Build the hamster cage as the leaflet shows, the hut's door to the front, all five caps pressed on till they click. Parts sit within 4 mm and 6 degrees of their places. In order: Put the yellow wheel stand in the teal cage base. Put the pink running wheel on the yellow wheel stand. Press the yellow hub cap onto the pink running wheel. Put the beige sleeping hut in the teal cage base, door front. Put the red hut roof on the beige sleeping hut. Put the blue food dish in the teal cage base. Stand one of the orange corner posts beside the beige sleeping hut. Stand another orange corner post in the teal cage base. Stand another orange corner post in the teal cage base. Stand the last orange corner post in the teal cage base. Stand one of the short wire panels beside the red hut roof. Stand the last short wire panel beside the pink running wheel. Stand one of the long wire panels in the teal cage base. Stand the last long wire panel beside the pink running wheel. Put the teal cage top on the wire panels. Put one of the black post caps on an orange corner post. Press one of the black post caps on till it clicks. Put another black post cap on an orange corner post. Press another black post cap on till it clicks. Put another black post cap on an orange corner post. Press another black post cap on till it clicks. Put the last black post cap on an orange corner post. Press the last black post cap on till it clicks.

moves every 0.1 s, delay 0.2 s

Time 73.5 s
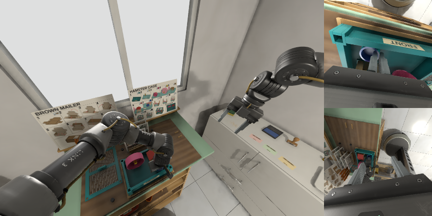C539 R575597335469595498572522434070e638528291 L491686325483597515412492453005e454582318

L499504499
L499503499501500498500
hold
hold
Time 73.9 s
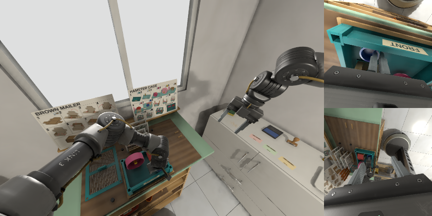C539 R575597335469595498572522434070e638528291 L491688325490598519412500453005e449584319

hold
hold
L500502499499500500510
hold
L500501500
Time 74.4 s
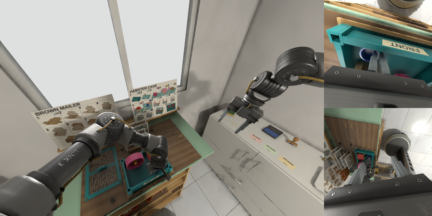C539 R575597335469595498572522434070e638528291 L491688325491598519412501453005e448584319

hold
hold
hold
L499490500
L498479500500499500519
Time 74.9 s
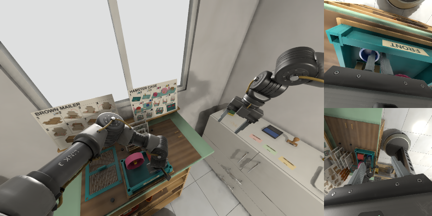C539 R575597335469595498572522434070e638528291 L491688325491598518412500453015e449584319

L493463504500495499500
L485453508500490498500
L475447513500484496500
L468447516499479495500e461453508
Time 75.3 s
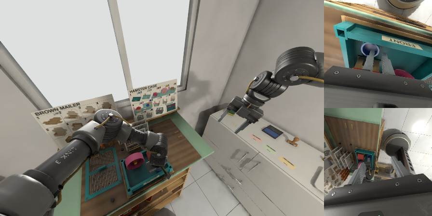C539 R575597335469595498572522434070e638528291 L490681325491598518413501451028e447579320

L464448518499476495500e460448505
Re500501500 L463449519498475495500e458451501
L462453519498475495500e454461496
L459456521498475495500
